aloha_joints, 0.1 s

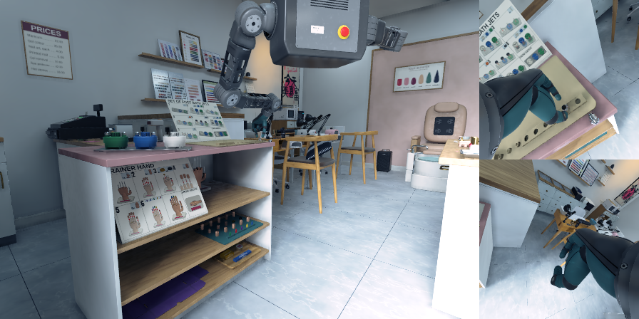R joints 98 70 -75 110 76 -82 40, 544 -333 1260, 1 0 -100, 100 -1 1, 11, tips 17 29 107, 17 65 108, 7 44 74, -10 40 66. L joints 36 14 -66 88 1 -93 89, 523 38 843, -1 1 -100, -87 -50 0, 16, tips 15 -25 124, 15 -69 125, 7 -43 74, -10 -40 65. Torso joints 427. Base. Camera -900 531 916, 96 -25 -15, -25 -97 0
[0.637, 0.238, -1.151, 1.532, 0.026, -1.625, 1.557, 0.17, 0.015, -0.025, 0.124, 0.015, -0.069, 0.125, 0.007, -0.043, 0.074, -0.010, -0.040, 0.065, 1.711, 1.229, -1.309, 1.923, 1.332, -1.423, 0.696, 0.11, 0.017, 0.029, 0.107, 0.017, 0.065, 0.108, 0.007, 0.044, 0.074, -0.010, 0.040, 0.066, 0.427, 0.000, 0.000, 0.000]

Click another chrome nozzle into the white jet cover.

[0.627, 0.231, -1.155, 1.501, 0.015, -1.595, 1.564, 0.17, 0.015, -0.024, 0.124, 0.015, -0.069, 0.125, 0.007, -0.043, 0.074, -0.010, -0.040, 0.066, 1.711, 1.229, -1.309, 1.923, 1.333, -1.423, 0.696, 0.11, 0.017, 0.028, 0.107, 0.018, 0.065, 0.108, 0.007, 0.044, 0.073, -0.010, 0.040, 0.065, 0.427, 0.000, 0.000, 0.000]
